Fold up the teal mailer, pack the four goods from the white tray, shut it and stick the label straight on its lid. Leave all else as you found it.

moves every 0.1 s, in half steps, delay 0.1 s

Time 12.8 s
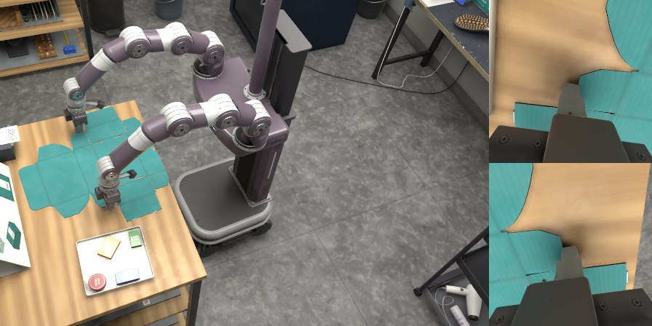C554 R390899558493600498454498589000e446803586 L433899475494600496454501589000e488803504

R510474489 L495472515
R511470487 L493470519
R510470485 L493472519
R503484498493500500500 L499486505503500505500
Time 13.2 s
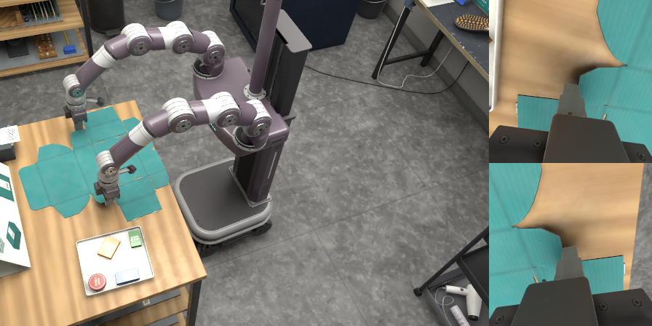C554 R390893556493600498454499589000e447799586 L432894477494600496454501589000e489799505

R495506515488500503500 L507504489506500510500
R490524522487502498500 L512522481508500509500
R493532519490502495500 L512532481510500505500
R498532508489500490500 L505534492514502503500
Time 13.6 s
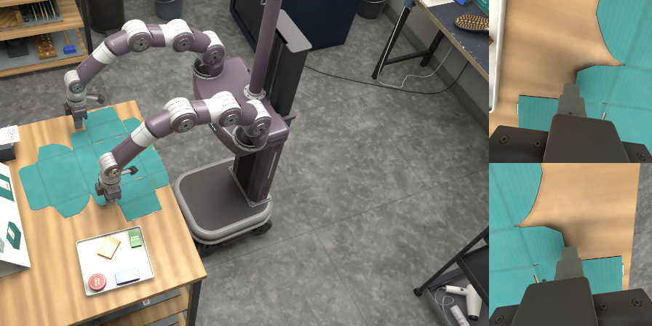C554 R390894558493599492454504589000e447798589 L433894475490599500454496589000e491798503

R502526499487498489500 L501526502515502505500
R505510492 L496510509510500505500
R510496489 L497496514
R511480487498502504500 L495480515499500503500
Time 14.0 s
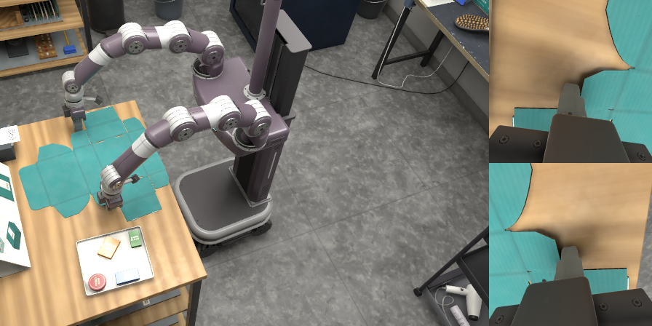C554 R389899558499599484454514588000e444803590 L433900475487599509455486588000e491803500

R509470488496502505500 L495470515498500504500
R512462481496502505500 L493464523497500507500
R517460474497500507500 L488460531498498508500
R524460462495500508500 L482460544497498507500
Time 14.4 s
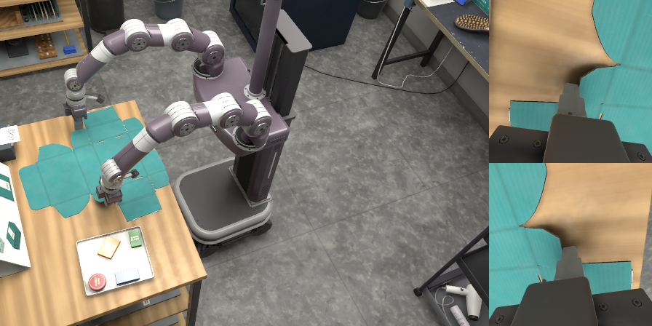C554 R391894556496598483454514588000e446798590 L432894477484598507454486588000e492798502

R529464452494502506500 L477464551499500505500
R531472444498502504500 L472472559499502505500
R534482440 L470480563
R537500438 L469498565500500500500
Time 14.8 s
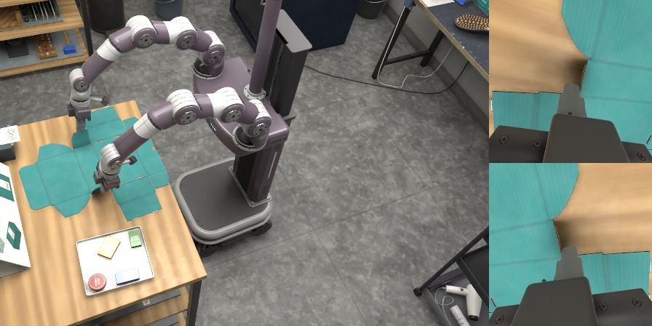C554 R396887546492598481454514588000e452792587 L427887487479598505454486588000e492792508

R535516439501498497500 L468516564502500496500
R529532447500498493500 L472534554506500494500
R523544458498498489500 L478544541509502495500
R516550472498498489500 L487552529509502495500
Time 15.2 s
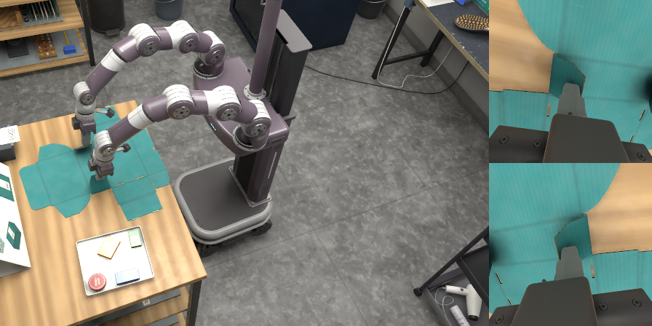C554 R402890534494598482454513588000e454796579 L420890499482598506454486588000e487796515

R510542485499500491500 L494544518508502498500
R506494491497500499500 L497494511502500503500
R507444496494502509500 L500442507496498509500
R501422506495502515500 L505422497491498512500
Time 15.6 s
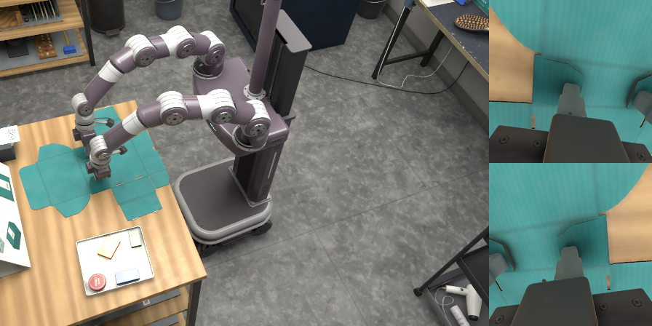C554 R404895529498598480454517587000e454798577 L418895504483598510455483587000e486799516

R498428524500502516500 L519428486488498507500
R506450560509500511500 L552450471487498498500
R521470593515500505500 L586468464488500491500
R539486610516500500500 L611486470490500487500
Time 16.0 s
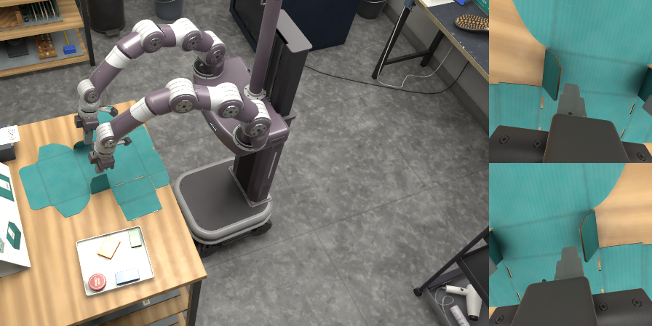C554 R405882537489598482454511588000e460785584 L425882500479598502454489588000e494786517

R551500612516500495500 L620500479493500485500
R559512609514500492500 L624512485498500485500
R563518607514500492500 L623518491500502484500
R564526602512500493500 L621526495501502486500
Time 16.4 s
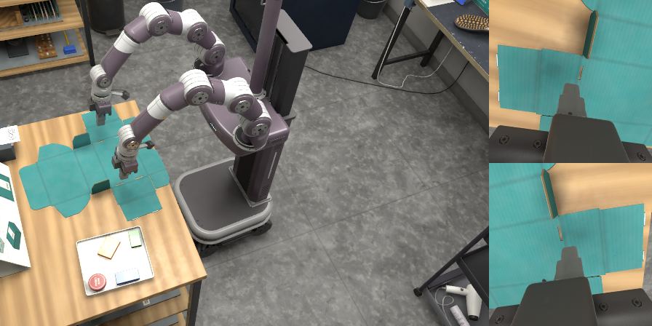C554 R416882560492599491454504589000e465776593 L449883495488599499454496589000e505777516

R565534596510500494500 L616534498501500486500
R565550584508500493500 L605552504500500488500
R558560568506500494500 L590562509500500493500
R537542541505500497500 L555544509500500496500
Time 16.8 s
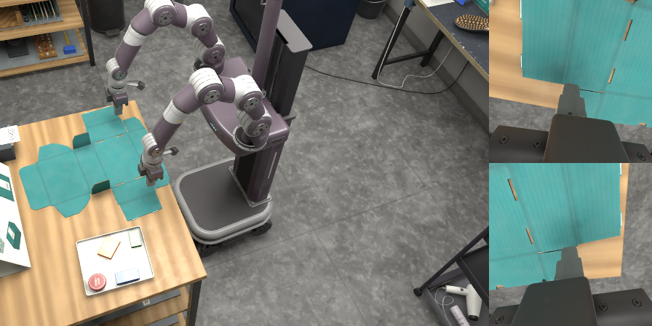C554 R427889576496600497454501589000e466775597 L469889495495600499454499589000e509775514

hold
R504500502 L505500501
hold
hold
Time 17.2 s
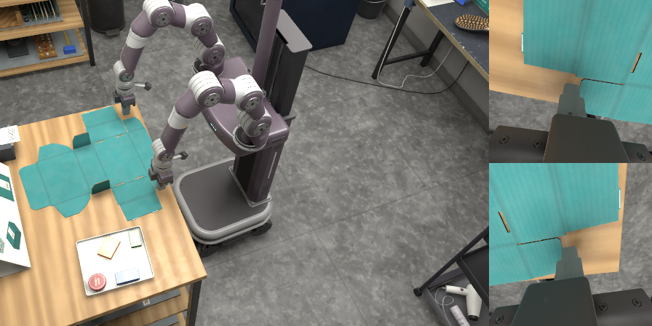C554 R432895581497600499454500589000e465776598 L476895496497600499454500589000e509777513

hold
R503498501 L501498502
R504496502 L504496502
hold
hold
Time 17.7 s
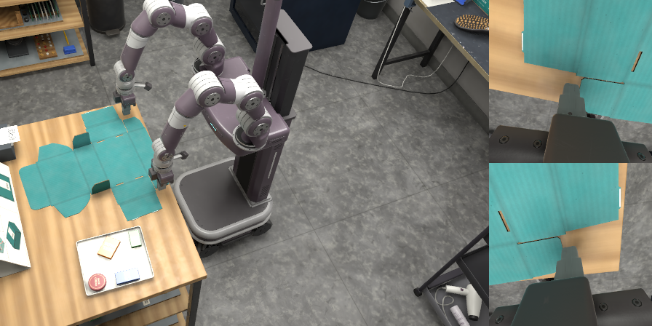C554 R432895582497600499454500589000e465776598 L477895496497600499454500589000e509777513

hold
R501514502500498500500 L505514504
R501526502 L507526508500498500500
R500528500 L507528508
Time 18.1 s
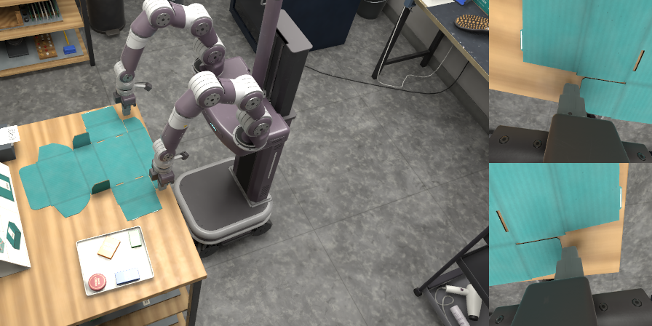C554 R432897582497600499453500588000e465777598 L477897497497600499454500589000e509777513

R502522499 L501520506
R508510493 L499512510
R510502489 L495502515
R508500490
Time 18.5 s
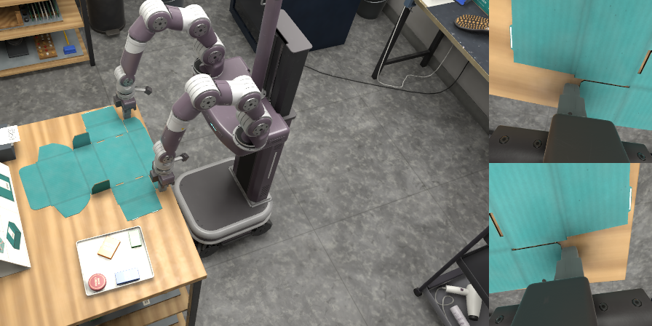C554 R433900581497600499453500588000e462780596 L477900498497600498453500588000e506780513

hold
R505494492 L496496509
R505488492 L496490509
R505482492 L496482509
